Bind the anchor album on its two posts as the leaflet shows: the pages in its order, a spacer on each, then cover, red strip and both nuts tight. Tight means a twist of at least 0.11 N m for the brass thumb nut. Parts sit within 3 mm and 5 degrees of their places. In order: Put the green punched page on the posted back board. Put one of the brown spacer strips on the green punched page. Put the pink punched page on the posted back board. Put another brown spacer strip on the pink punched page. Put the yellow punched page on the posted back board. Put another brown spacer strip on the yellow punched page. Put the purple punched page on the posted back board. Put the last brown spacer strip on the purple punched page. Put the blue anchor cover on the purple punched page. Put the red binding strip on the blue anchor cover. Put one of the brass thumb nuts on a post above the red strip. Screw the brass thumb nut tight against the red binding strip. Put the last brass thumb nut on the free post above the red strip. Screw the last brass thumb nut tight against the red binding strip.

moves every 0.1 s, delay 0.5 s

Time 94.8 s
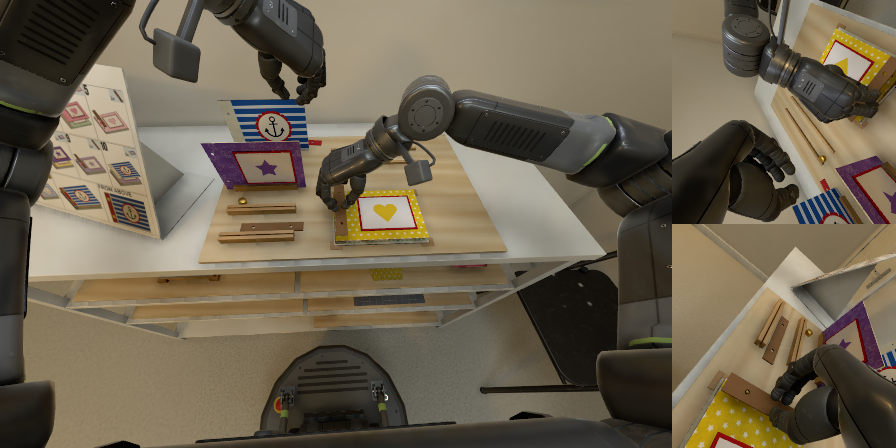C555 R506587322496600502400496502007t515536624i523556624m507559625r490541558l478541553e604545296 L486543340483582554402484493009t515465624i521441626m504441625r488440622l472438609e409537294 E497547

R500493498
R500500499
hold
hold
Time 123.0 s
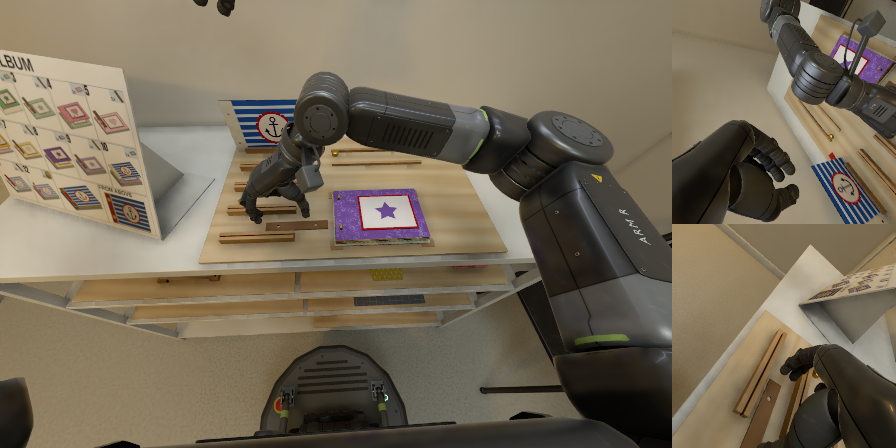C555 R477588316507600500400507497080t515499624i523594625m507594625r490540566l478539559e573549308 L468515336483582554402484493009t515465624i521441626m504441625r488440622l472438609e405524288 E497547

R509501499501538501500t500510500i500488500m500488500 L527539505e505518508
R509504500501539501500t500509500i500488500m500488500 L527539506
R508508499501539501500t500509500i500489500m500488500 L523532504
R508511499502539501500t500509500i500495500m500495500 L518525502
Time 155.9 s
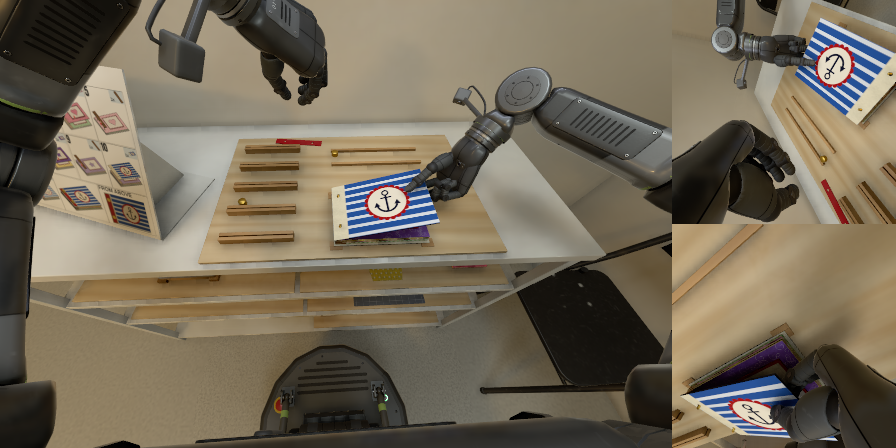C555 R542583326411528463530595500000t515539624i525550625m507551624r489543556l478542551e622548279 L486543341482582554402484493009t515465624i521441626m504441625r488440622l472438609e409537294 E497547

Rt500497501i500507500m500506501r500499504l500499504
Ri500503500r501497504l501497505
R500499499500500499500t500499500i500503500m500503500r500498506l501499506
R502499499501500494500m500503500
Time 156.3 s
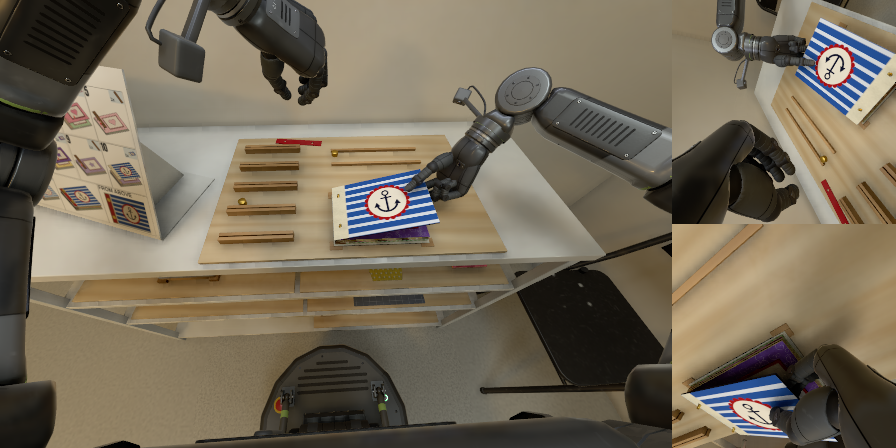C555 R542583326411528463530595500002t515536624i524553625m507554624r489543556l478542551e622548279 L486543341482582554402484493009t515465624i521441626m504441625r488440622l472438609e409537294 E497547

R504499499501500488500i500502500m500502500r500500504l500501503e496486504
R508498499501500484500t500497500i500503500m500503500e495485505
R511498499501500484500i500502500r500500502
R515498500501500487500
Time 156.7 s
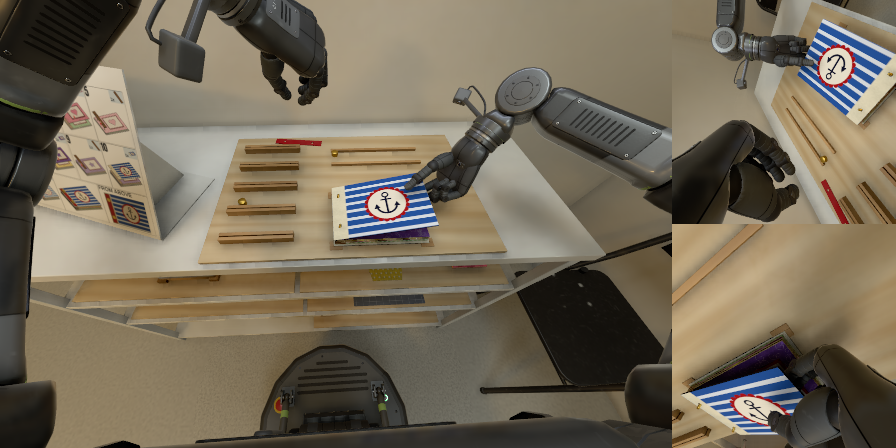C555 R542583326411528463530595500015t515532625i524561625m507561625r490541560l478540554e622548279 L486543341482582554402484493009t515465624i521441626m504441625r488440622l472438609e409537294 E497547

R518497500500500490500l501499501
R520498500500500492500m500499500
R517498500500500493500
R510498500
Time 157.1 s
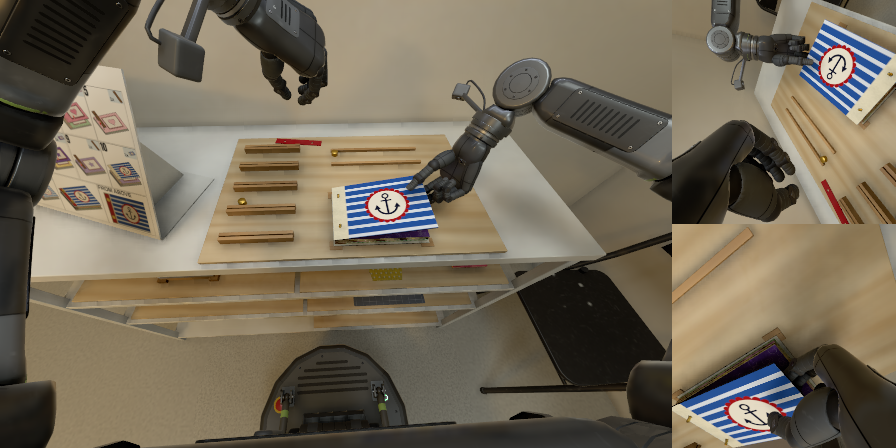C555 R544583326416540463543591501019t515530624i524564625m507564625r490540565l478540559e620544280 L486543341482582554402484493009t515465624i521441626m504441625r488440622l472438609e409537294 E497547

hold
hold
R499499499
hold
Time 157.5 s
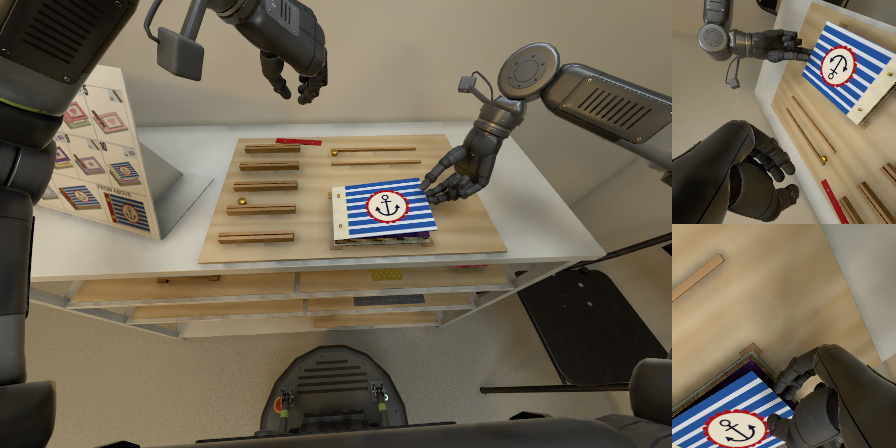C555 R551583327423553464556583501022t515529624i524565625m507566625r490540566l479539560e620541280 L486543341482582554402484493009t515465624i521441626m504441625r488440622l472438609e409537294 E497547

R500491500501499499500 L493490498
R502478501502499499500 L483475496
R492473511506494497500 L475462494
R472480525511486494500 L472459492
R454490535515480492500e456483538 L472460493
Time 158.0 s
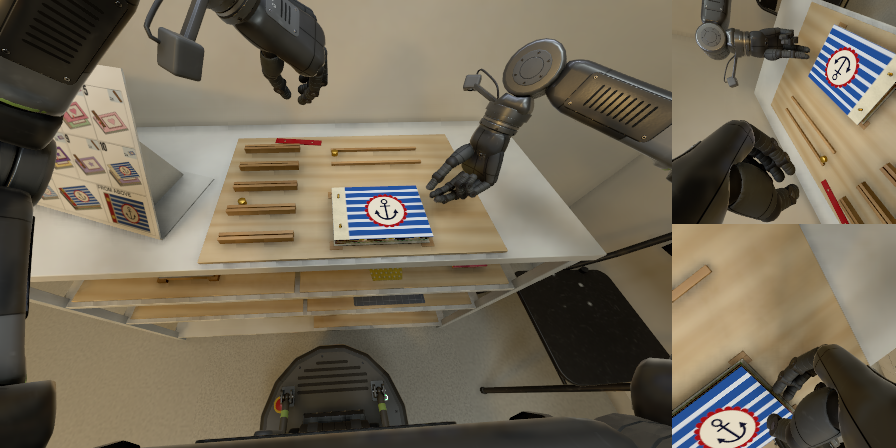C555 R554583327425555464559581501022t515528624i524565625m507565625r490540566l479539560e621541280 L486543341482582554402484493009t515465624i521441626m504441625r488440622l472438609e409537294 E497547

R446496539516479491500e449482537 L471460494
R446499538517479491500t500503500i500499500m499499500 L475463494
R448498536518479492500t501507498i500497499m499497499r500500497l500500498 L482471494
R448500536518478492500t500501500i500499500m500499500r500500499l500501500 L489481495
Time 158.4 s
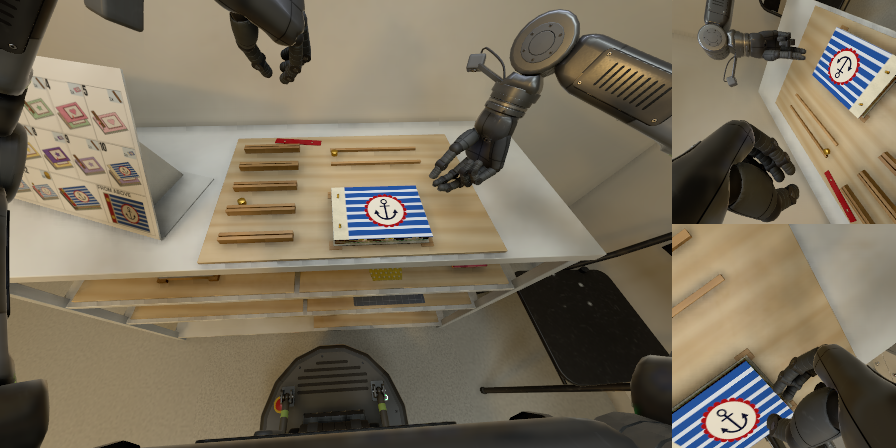C555 R553576330429559463561579509022t515528624i524565625m507565625r490540566l479539560e619538281 L480533340483582554402484493009t515465624i521441626m504441625r488440622l472438609e407534293 E497547

R448503537518479491500t500498500r500500501
R448507537518479491500r500500501l500500501
R448509537519478491500r500500501e442499513
R451511536518479492500e444502509
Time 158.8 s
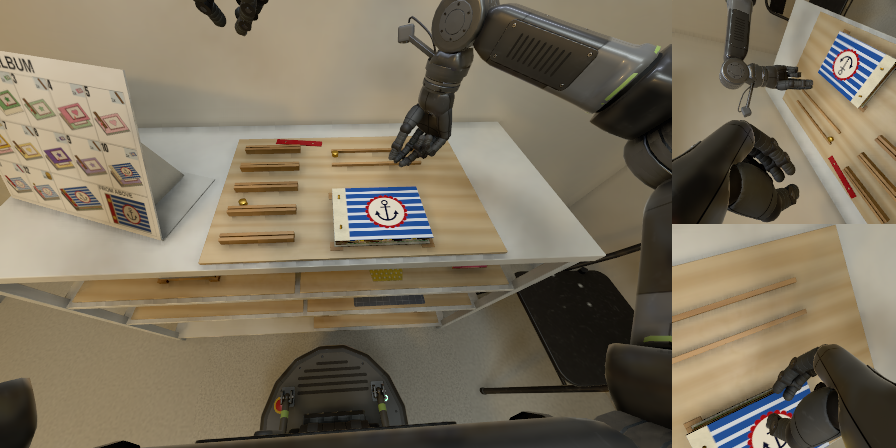C555 R534576346449576459562565544020t515530624i524565625m506565625r490540566l479539560e600532296 L470518337483582554402484493009t515465624i521441626m504441625r488440622l472438609e405526289 E497547

R451513536519478491500
R453513536519478491500
R452513536519478492500
R457512533517480493500e446528498
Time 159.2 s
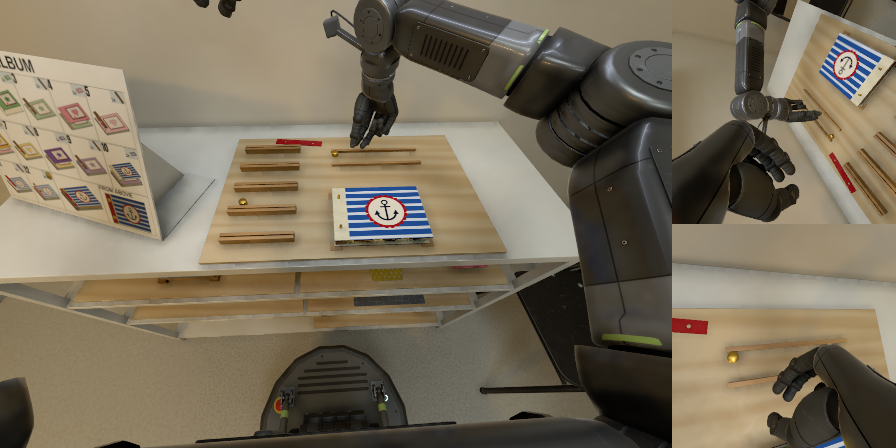C555 R514579361471590467550544574020t515529624i524564625m507564625r490540566l479539560e577530305 L467515337483582554402484493009t515465624i521441626m504441625r488440622l472438609e405524288 E497547

R465510527514484494500e452527494 L501499499
R478507518510489496500
R490502508506495498500
hold
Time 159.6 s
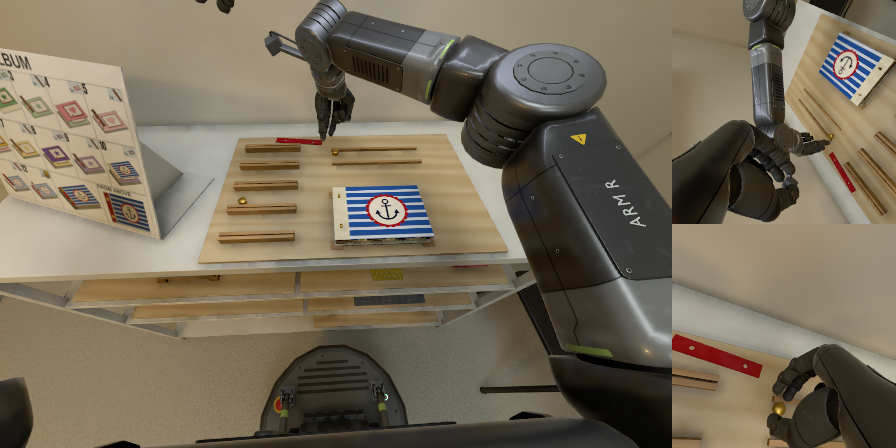C555 R495584377491598484528518594020t515529624i524564625m507564625r490540566l478539560e554532307 L468514336483582554402484493009t515465624i521441626m504441625r488440622l472438609e405523287 E497547

hold
hold
hold
hold
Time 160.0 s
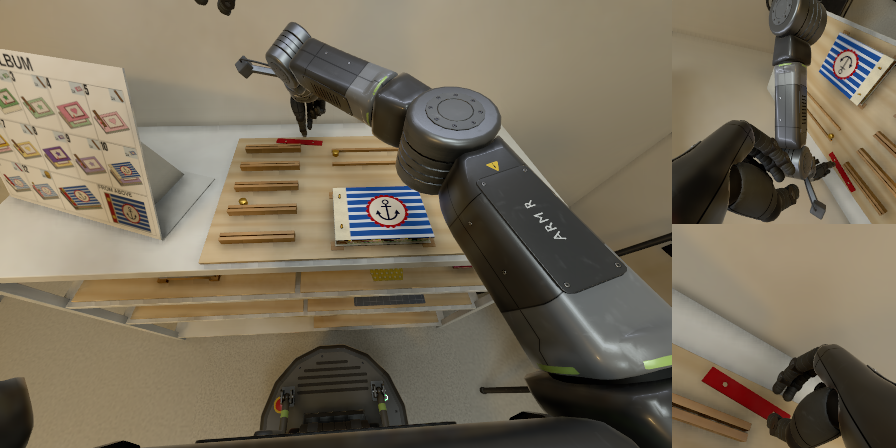C555 R483588388500600499508501600020t515529624i524564625m507564625r490540566l478539560e535541305 L468515337483582554402484493009t515465624i521441626m504441625r488440622l472438609e406523287 E497547

R502499499
hold
hold
R502499498
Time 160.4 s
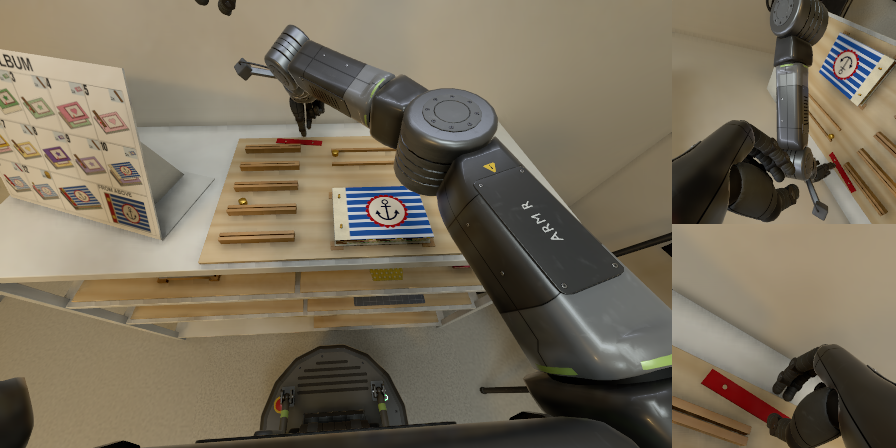C555 R483588388500600500508500600020t515529624i524564625m507564625r490540566l478539560e534541305 L468515337483582554402484493009t515465624i521441626m504441625r488440622l472438609e405524288 E497547

hold
hold
R501509499
R501519499
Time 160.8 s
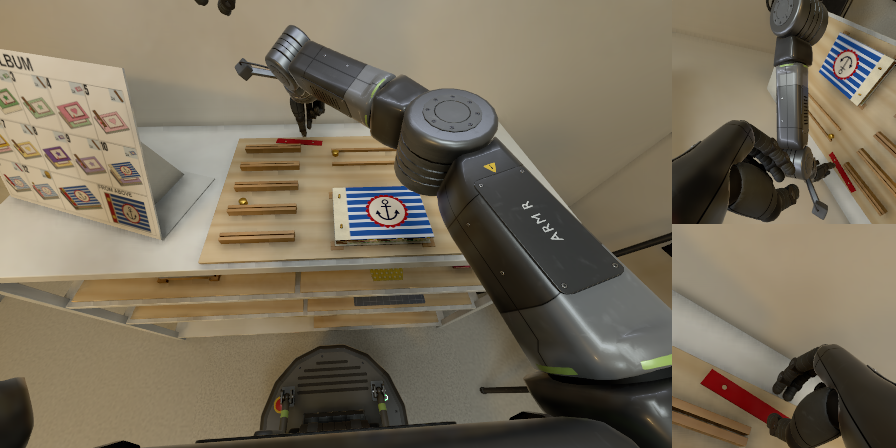C555 R483588388500600500508500600020t515529624i524564625m507564625r490540566l478539560e534541305 L468515337483582554402484493009t515465624i521441626m504441625r488440622l472438609e405524288 E497547

R500522499
R500516499
R500507499
hold
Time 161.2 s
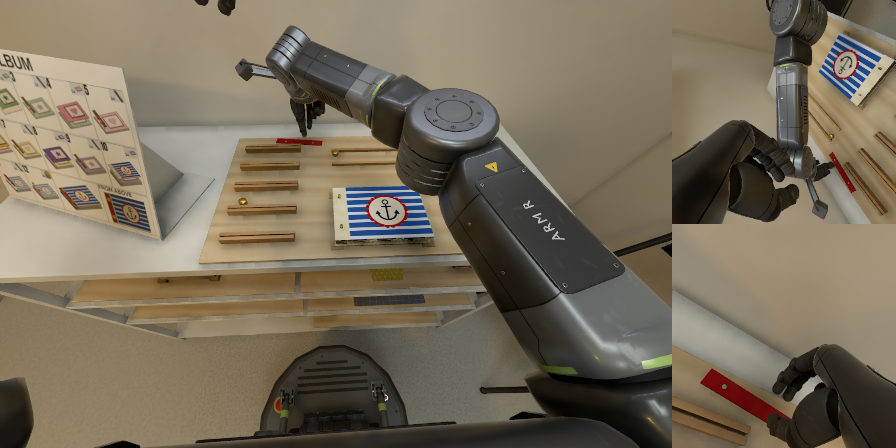C555 R483588388500600500508500600020t515529624i524564625m507564625r490540566l478539560e535541306 L468515337483582554402484493009t515465624i521441626m504441625r488440622l472438609e405524288 E497547

hold
hold
Rt500504500i500495500m500495500
hold
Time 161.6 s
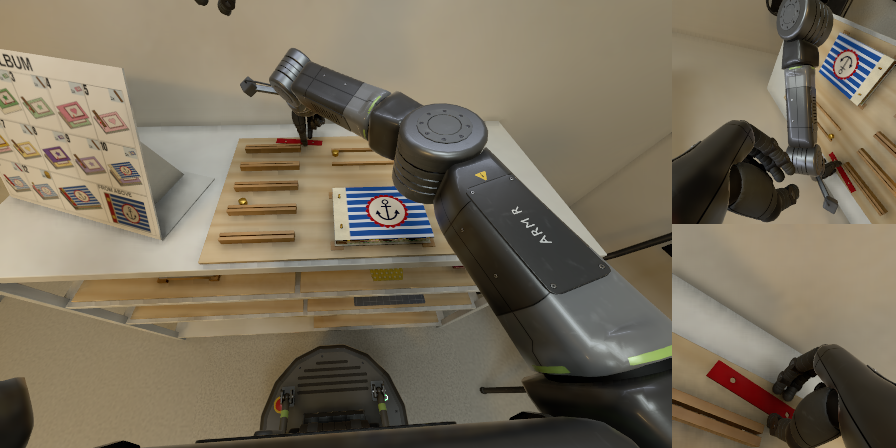C555 R483596388500600500508500600020t515529624i524564625m507564625r490540566l478539560e535545306 L468515337483582554402484493009t515465624i521441626m504441625r488440622l472438609e405524287 E497547

Rm500495500
Rt500503500i500494500m500495500
Rt500503500m500495500
Ri500494500m500495500
Rt500504501i500493500m500494500
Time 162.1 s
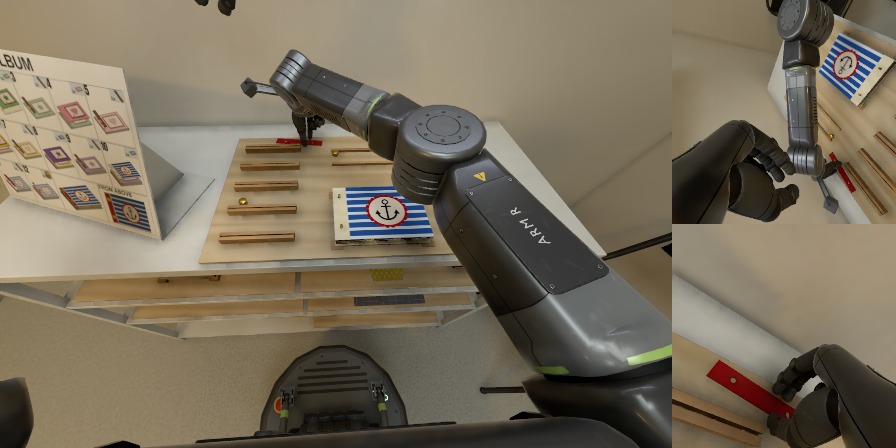C555 R483596389500600500508500600017t515530624i524563626m507562625r490540566l478539560e534546306 L468515337483582554402484493009t515465624i521441626m504441625r488440622l472438609e405524288 E497547

R501500498t500501500i500495500m500499500
R501494498t500505498i499498498m499498498r500500499l500500499
R501487498m499498498r500500497l501500497
R501476499
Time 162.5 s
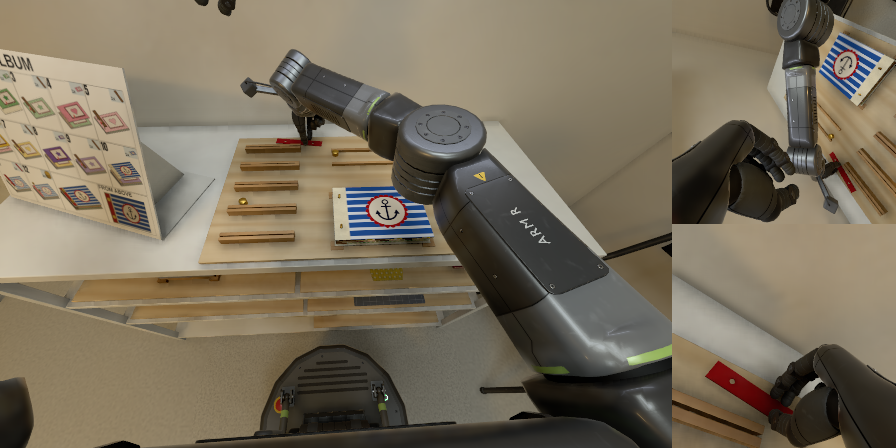C555 R483596389500600500508500600009t515534624i524557626m507557626r490540566l478539560e534546306 L468515337483582554402484493009t515465624i521441626m504441625r488440622l472438609e405524288 E497547

R501472498t501504499i500501500r500500497
R501480498r500501498l500501498
R501491498
hold
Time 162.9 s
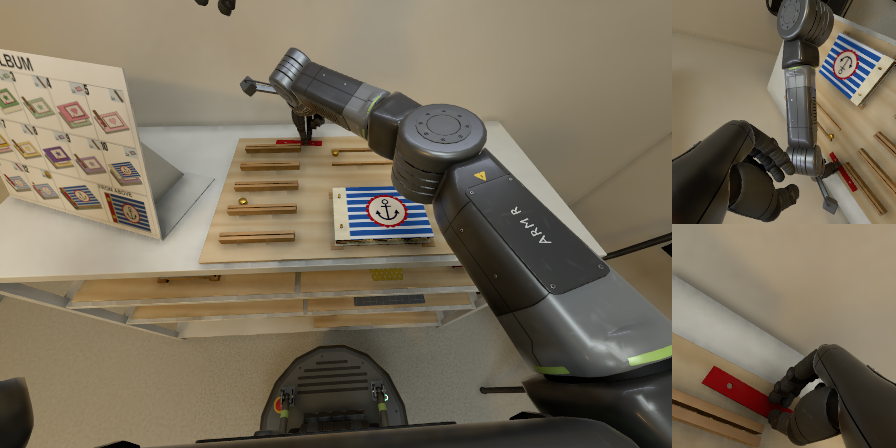C555 R483595388500600500508500600006t515534624i523552625m506556626r490540566l478539559e534545306 L468515337483582554402484493009t515465624i521441626m504441625r488440622l472438609e405524288 E497547

Rr500501499l500500499
hold
hold
hold
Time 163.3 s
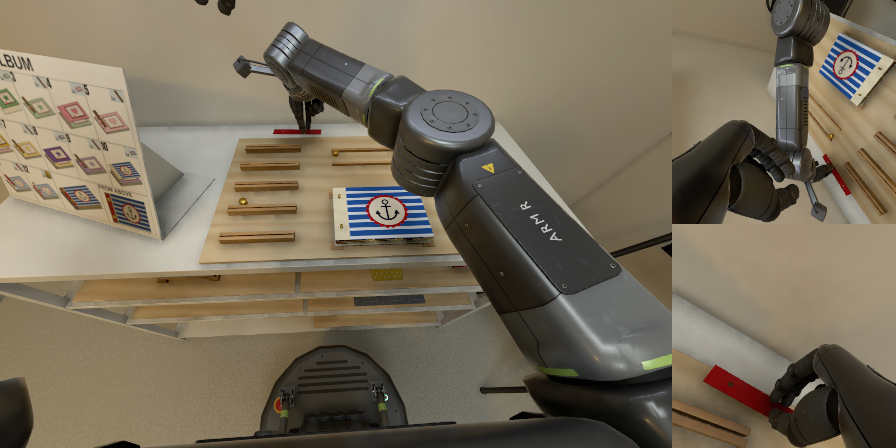C555 R483587388500600500508500600006t515534624i523553624m506557626r490540562l479540556e534541305 L468515337483582554402484493009t515465624i521441626m504441625r488440622l472438609e405524288 E497547

R503498498
hold
hold
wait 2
R504496490500493500500
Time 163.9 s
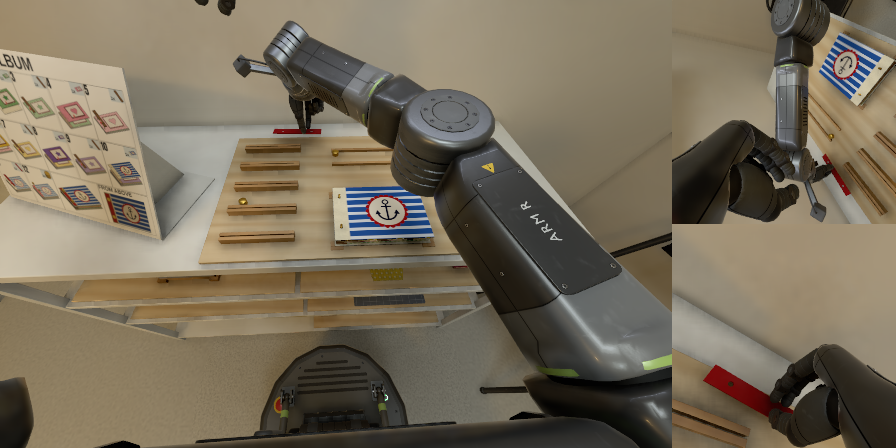C555 R483587388500600500508500600006t515534624i523553624m506557626r490541561l478540555e533541305 L468515337483582554402484493009t515465624i521441626m504441625r488440622l472438609e405524288 E497547

R508494480500485501500 L501498499
R514491473500480501500e560490509
R515490466500475501500e559491505
R515488461500472501500e559493500 L501499498
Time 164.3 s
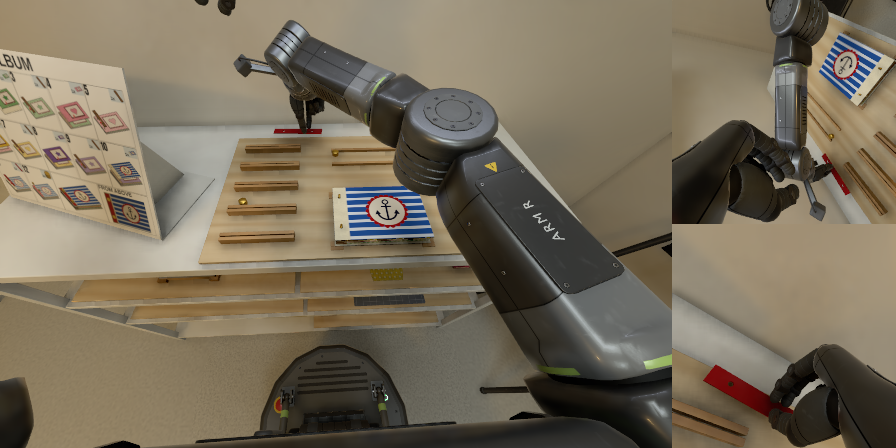C555 R483587388500600500508500600006t515534624i523553624m506557626r490541561l478540555e534541305 L468515337483582554402484493009t515465624i521441626m504441625r488440622l472438609e405524288 E497547

R515488460500470501500
R515490461499470501500 L505507500
R515492462499470501500 L514520502
R514494462499471502500 L517523503
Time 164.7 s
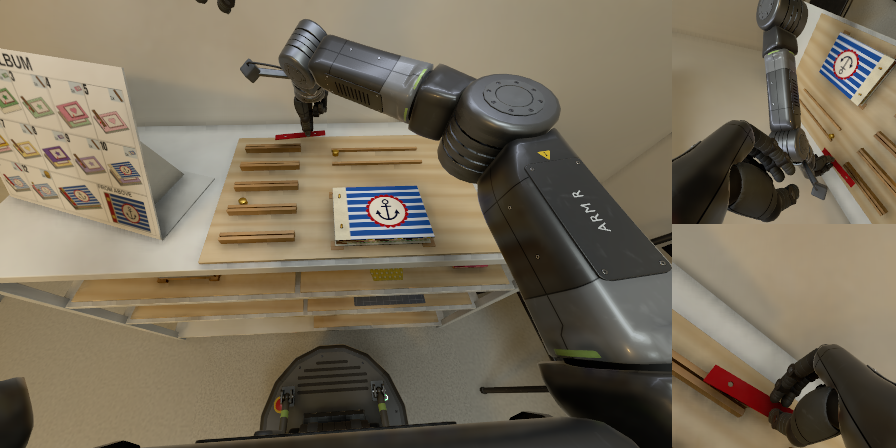C555 R486584381500600501487499599006t515534624i523553624m506557626r490541561l478540555e550538308 L468514337483582554402484493009t515465624i521441626m504441625r488440622l472438609e405523287 E497547

R514496461499470501500 L511514501
R514497460499470501500e531509491 L509510500
R514499459500470501500e528509491 L514519502e503508503
R514501460500470501500 L522531504
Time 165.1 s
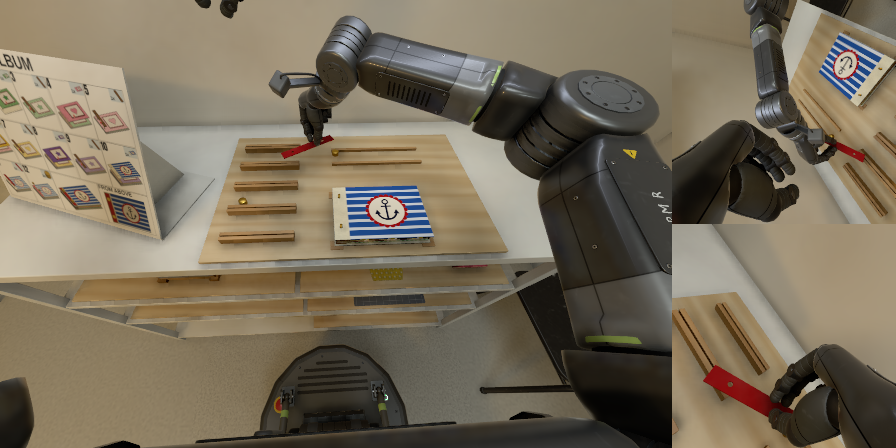C555 R492581366499600501449499586006t515534624i523553624m506557626r490541561l478540555e572537308 L469516337483582554402484493009t515465624i521441626m504441625r488440622l472438609e405524288 E497547

R514502461499470501500 L526538505
R514503463499471501500 L525538504
R514504462499470501500 L522535503
R512506466499474501500r500500499 L516524502
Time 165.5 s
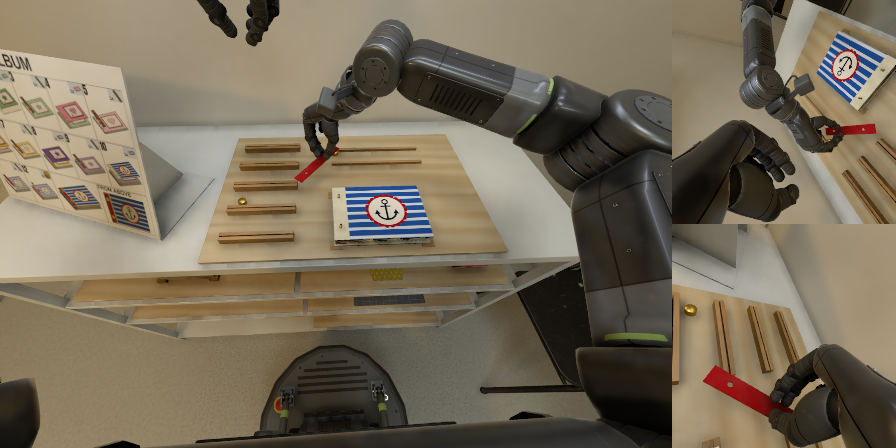C555 R497580350498600500419498558006t515534624i523553624m506557626r490541561l478540555e586541304 L474524338483582554402484493009t515465624i521441626m504441625r488440622l472438609e406528290 E497547

R508510476499482501500m500499500 L507511500
R504510486500491500500t499502501i501498501m500497501r500499505l501499505
R501506493500496500500
hold
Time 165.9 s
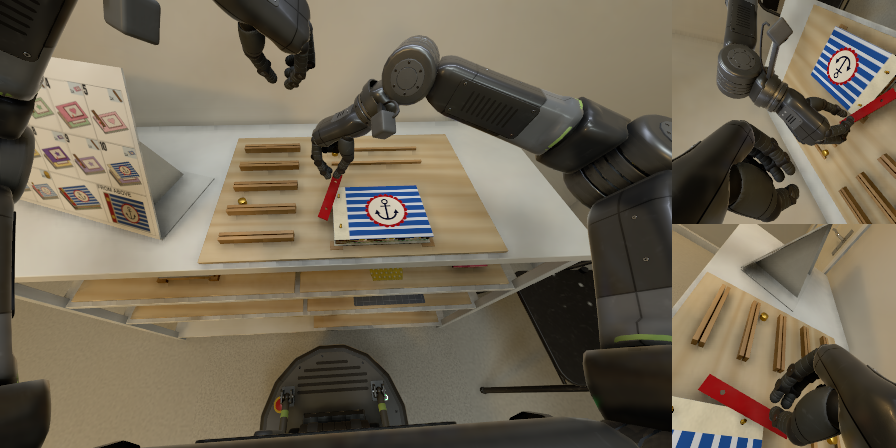C555 R503581336497600499402497521002t516537623i523553624m506554625r490541561l478540555e595546300 L483539340482582554402483493009t515465624i521441626m504441625r488440622l472438609e408534293 E497547

Rt500504500l500500501
Rt500502499i499498499m500499499
Rt501504499i499497499m500497499r500500498l500500498 L500499499
Rr500500497l500500497
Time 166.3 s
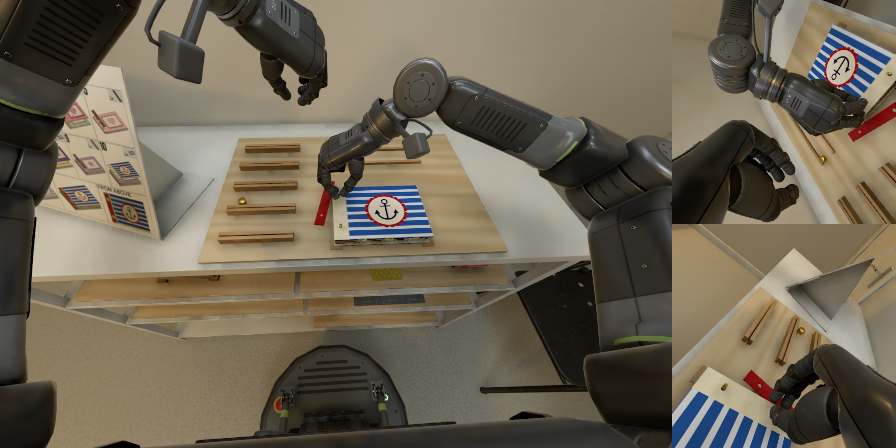C555 R505585327497600498400497499000t515538624i524552625m506552625r490541563l479539557e599551299 L486544341482582554402484493009t515465624i521441626m504441625r488440622l472438609e409538294 E497547

R499499500
R498499500r500500497l501501498e498496501
Rr500501498l500501498
Rr500501498
hold
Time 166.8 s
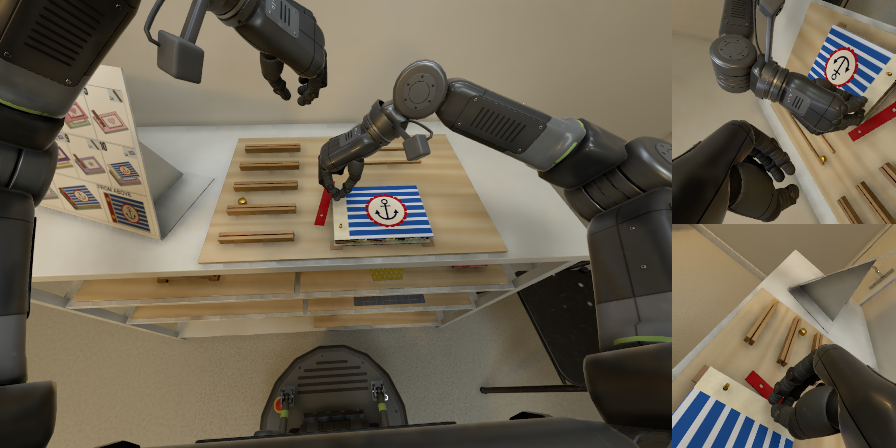C555 R505585327496600498400496498000t515540624i524550625m506550625r490540565l479539559e599551298 L486544341483582554402484493009t515465624i521441626m504441625r488440622l472438609e409538294 E497547

hold
R496500512500504499500t500503499i499499500m500500499
R493501524501508498500t500501499i500501500m500502499r500500502l501500502
R491502532501510498500t500494500i501508500m500509500r500500503l500500502
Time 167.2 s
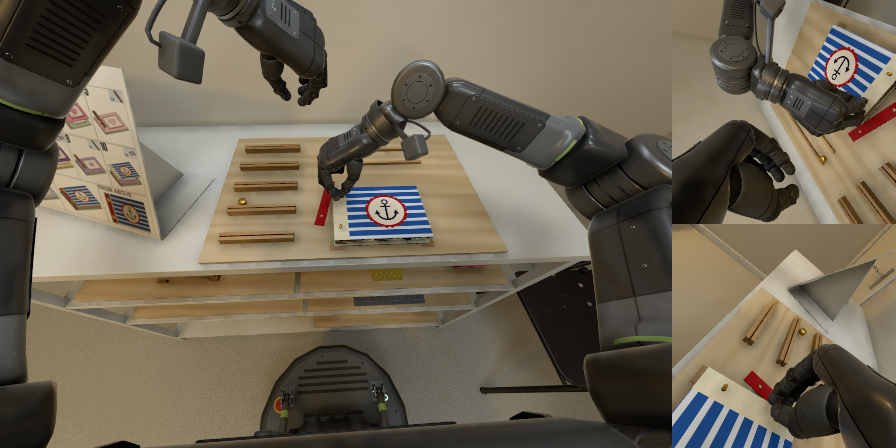C555 R505585328497600498400496498000t515540624i524550625m506550625r490541561l478540555e599551299 L486544341483582554402484493009t515465624i521441626m504441625r488440622l472438609e409538294 E497547

R490502532502511498500t500498500i500505500m500504500
R492507527502510498500t500493501i500509500m500508501r500500502l500500502
R494512520502508499500t500491500i500510500m500510500r500500502
R497517510t500491500i500509500m500509500
R499517503r500499501l500500501e500506500
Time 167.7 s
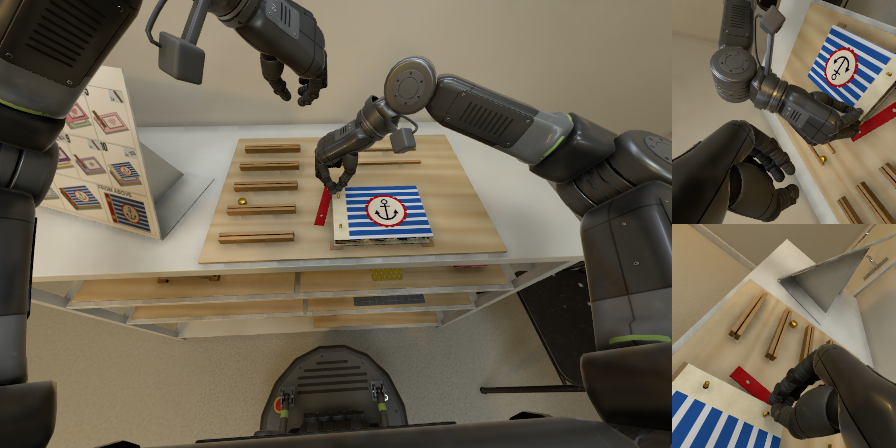C555 R503586334498600498400498505000t515540624i524551625m506551625r490541562l479540556e596550300 L486544341482582554402484493009t515465624i521441626m504441625r488440622l472438609e409538294 E497547

R500516499r500499501l500499501
R500512499
R500507499
hold
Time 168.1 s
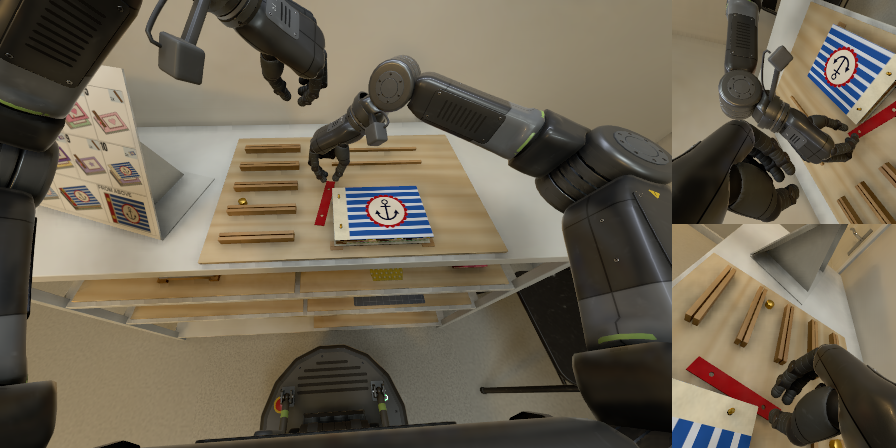C555 R501590344500600500402500518014t515532624i524561625m506562625r490541565l478540558e590550303 L486544341483582554402484493009t515465624i521441626m504441625r488440622l472438609e410538294 E497547

hold
Rt500503500i500497500m500497500
Rt500505500i500495500m500495500
Ri500495500
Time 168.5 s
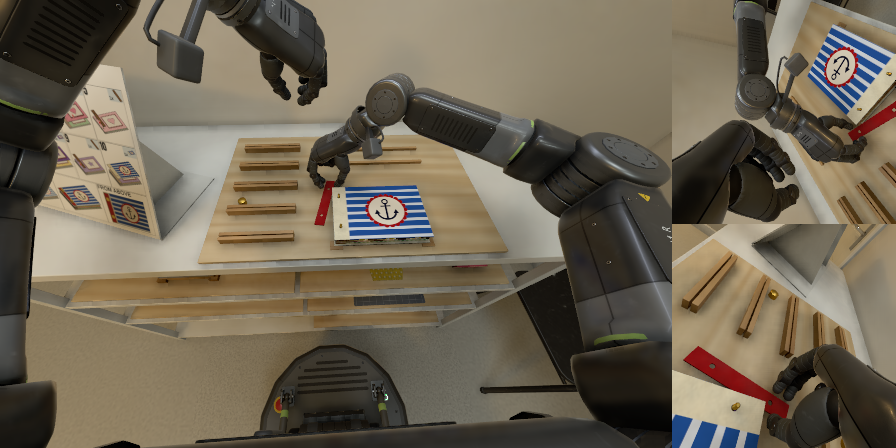C555 R500596345500600500402500518022t515528624i524565625m506565625r490540566l478539560e590553303 L486544341483582554402484493009t515465624i521441626m504441625r488440622l472438609e409538294 E497547

Rt500504500i500495500m500495500
Rt500499500i500495500m500495500
Ri500494500m500499500
Ri500494500m500500499
Rt500501500i500497500m500498499
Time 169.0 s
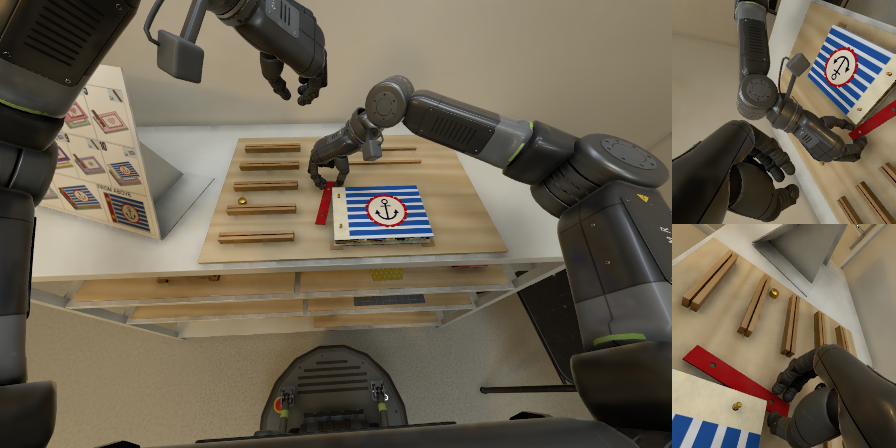C555 R500596345500600500402500518016t515531624i524562626m506562625r490540566l478539560e590553303 L486544341483582554402484493009t515465624i521441626m504441625r488440622l472438609e409538294 E497547

R501500499t501506499i499497499m500496499r500500499l501500499
Ri499498498r500500497l501501498
R499500501l501500497
R495500504r500500497
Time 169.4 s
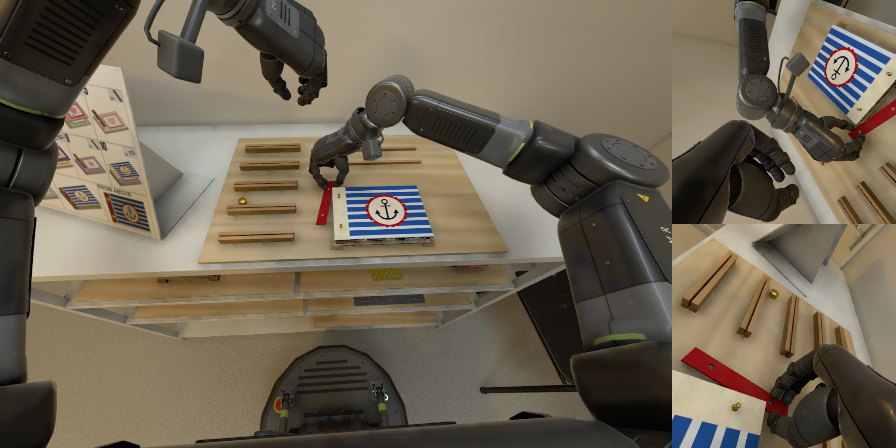C555 R500596345500600501402500518013t515530624i524557626m506560626r490540566l478539560e590553303 L486544341483582554402484493009t515465624i521441626m504441625r488440622l472438609e409538294 E497547

R492500507l500500498
R490499509500499500500t500504499r499501498
R489499509500497500500m500499499l500501499
R489499510500494500500l500501499
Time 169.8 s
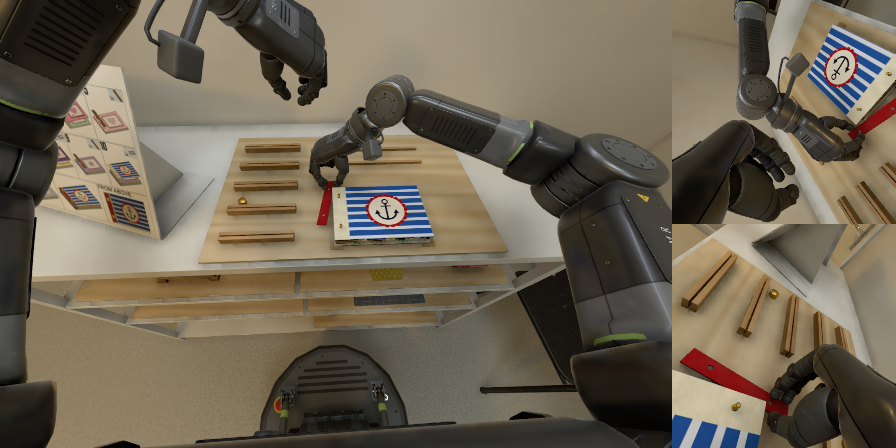C555 R500596345500600501402500518012t515531624i524556626m506560626r490540564l479539558e590553303 L486544341483582554402484493009t515465624i521441626m504441625r488440622l472438609e410538294 E497547

R490499510500491500500r500501499
R490499510500490500500
R490499509501490500500
R490499510501490500500
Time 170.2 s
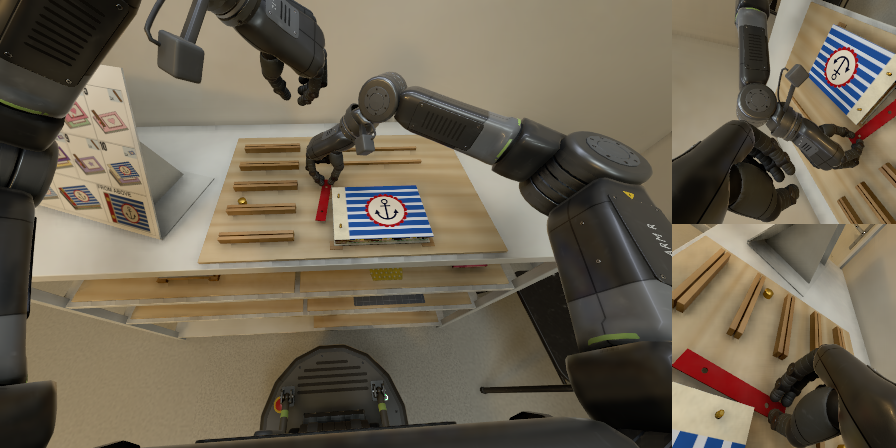C555 R497596348500600500401500517007t516534624i523554624m506557625r490540562l479539556e586553304 L486544341483582554402484493009t515465624i521441626m504441625r488440622l472438609e409538294 E497547

R492499507500492500500m500499500
R496499503t500499500i500505501m500503500r500500502l500500502
Rt500496500i500510501m500507500r500500503l501498503
Rt500494501i500511501m500508501l500499504
